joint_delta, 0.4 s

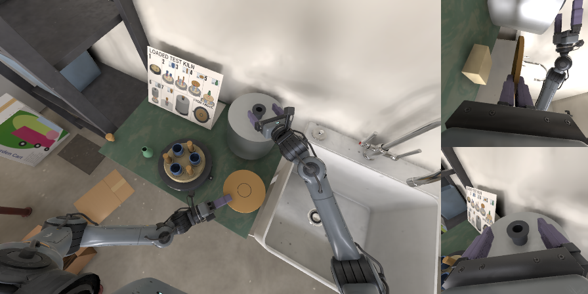R joints 29 19 -39 90 -19 -24 -143, 656 5 285, 74 60 -32, 63 -78 0, 94. L joints -1 37 -74 95 36 22 -65, 325 25 110, 71 -70 1, -1 1 100, 10. Torso joints 550. Base. Head 20 66. Camera 216 20 860, 38 14 -91, 34 -94 0

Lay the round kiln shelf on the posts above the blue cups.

R500499500499501501499500 L497536497543526494509490 B500500500 E499500
